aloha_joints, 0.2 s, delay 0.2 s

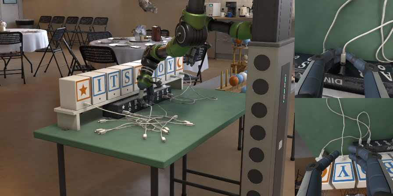R joints 2 -21 120 -39 -84 -88, 380 -299 992, 26 1 -97, 0 100 1, 22, tips 0 -20 146, 12 19 146, -12 19 147. L joints -31 7 69 -30 -89 -58, 443 50 836, 4 -14 -99, 7 99 -14, 6, tips 0 12 145, 12 -10 147, -12 -13 147. Torso joints 813. Base. Camera -579 1659 1328, 52 -82 -24, -85 -53 -1
[-0.540, 0.124, 1.197, -0.516, -1.558, -1.010, 0.05, 0.000, 0.012, 0.145, 0.012, -0.010, 0.147, -0.012, -0.013, 0.147, 0.035, -0.373, 2.103, -0.687, -1.470, -1.533, 0.17, 0.000, -0.020, 0.146, 0.012, 0.019, 0.146, -0.012, 0.019, 0.147, 0.813, 0.000, 0.000, 0.000]

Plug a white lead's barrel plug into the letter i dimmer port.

[-0.521, 0.167, 1.142, -0.521, -1.535, -1.015, 0.00, 0.000, -0.003, 0.138, 0.012, 0.002, 0.141, -0.012, 0.000, 0.141, 0.034, -0.369, 2.099, -0.687, -1.472, -1.534, 0.17, 0.000, -0.020, 0.146, 0.012, 0.019, 0.146, -0.012, 0.019, 0.147, 0.813, 0.000, 0.000, 0.000]
